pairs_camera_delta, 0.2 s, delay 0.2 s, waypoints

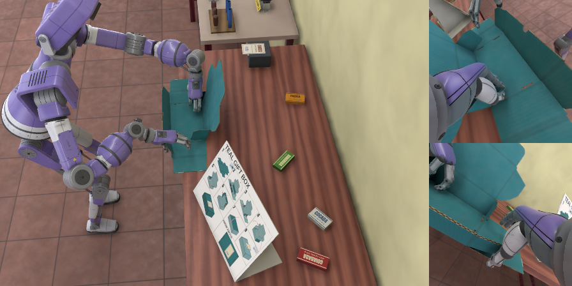R -162 16 1994, 37 55 75, 93 -29 -24, 90, tips 15 -6 124, 21 98 125, 4 99 126, -13 98 122. L -109 -207 2178, -11 34 93, -10 -94 33, 20, tips 17 -51 119, 22 -69 129, 4 -102 124, -13 -107 121. Base. Camera 2399, -2 -62 -79

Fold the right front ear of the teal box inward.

R: position x=+42 y=-38 z=+5 rotation rx=+0.2 ry=+1.0 rz=-0.9 grip=+6 thumb thumb_x=+0 thumb_y=-8 thumb_z=-2 index index_x=+0 index_y=+8 index_z=-1 middle middle_x=+0 middle_y=+6 middle_z=+0 ring ring_x=+0 ring_y=+8 ring_z=-1 | L: position x=-2 y=+3 z=+11 rotation rx=+1.3 ry=-1.0 rz=+0.6 grip=-15 thumb thumb_x=+1 thumb_y=-9 thumb_z=-6 index index_x=+0 index_y=+4 index_z=+0 middle middle_x=+0 middle_y=-4 middle_z=+1 ring ring_x=+0 ring_y=+0 ring_z=+0 | base forward=+1 left=+0 turn_left=+0.0
